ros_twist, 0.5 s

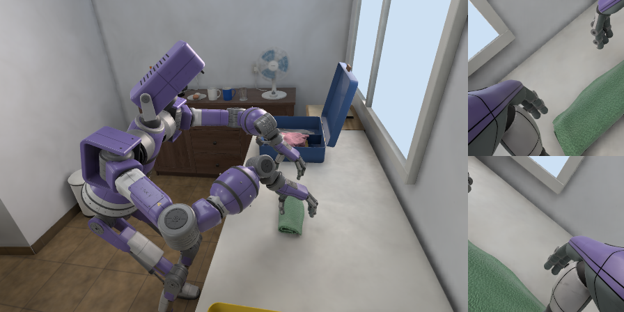R 630 -82 71, 7 2 -100, 98 18 7, 76, tips 15 1 124, 21 93 125, 4 92 125, -12 92 122. L 588 119 80, -6 -1 -100, -99 12 6, 76, tips 15 -1 124, 21 -92 125, 4 -92 125, -12 -93 122. Base. Camera 631 -801 690, -24 84 -49, 97 23 -7

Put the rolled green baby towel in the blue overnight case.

right_twist: {linear: {x: -0.017, y: -0.004, z: 0.008}, angular: {x: -0.03, y: 0.22, z: 0.04}}
right_gripper: {position: 0.076}
right_thumb: {thumb_x: 0.000, thumb_y: 0.000, thumb_z: 0.000}
right_index: {index_x: 0.000, index_y: 0.000, index_z: 0.000}
right_middle: {middle_x: 0.000, middle_y: 0.000, middle_z: 0.000}
right_ring: {ring_x: 0.000, ring_y: 0.000, ring_z: 0.000}
left_twist: {linear: {x: 0.018, y: -0.042, z: -0.004}, angular: {x: 0.00, y: 0.09, z: 0.03}}
left_gripper: {position: 0.076}
left_thumb: {thumb_x: 0.000, thumb_y: 0.000, thumb_z: 0.000}
left_index: {index_x: 0.000, index_y: 0.000, index_z: 0.000}
left_middle: {middle_x: 0.000, middle_y: 0.000, middle_z: 0.000}
left_ring: {ring_x: 0.000, ring_y: 0.000, ring_z: 0.000}
cmd_vel: {linear: {x: 0.000, y: 0.000}, angular: {z: 0.000}}
